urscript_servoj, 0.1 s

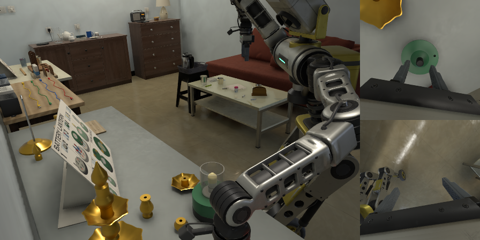R joints 143 11 94 111 42 63 73, 160 -554 275, 0 0 -100, 0 -100 0, 110. L joints 80 80 -99 56 -80 73 -42, 363 645 68, 0 0 -100, -29 -96 1, 50. Torso joints 359. Base. Camera 411 1043 614, 7 -91 -41, -100 -6 -6
servoj([2.4916, 0.1908, 1.6371, 1.9301, 0.7315, 1.1003, 1.2655]) # right
rq_move(0) # right
servoj([1.3996, 1.3935, -1.7350, 0.9806, -1.4028, 1.2822, -0.7342]) # left
rq_move(138) # left
set_torso([0.359])
set_base([0.000, 0.000, 0.0000])

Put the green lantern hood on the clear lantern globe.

servoj([1.3964, 1.3890, -1.7374, 0.9742, -1.4066, 1.2781, -0.7219]) # left
set_base([0.000, 0.000, 0.0001])
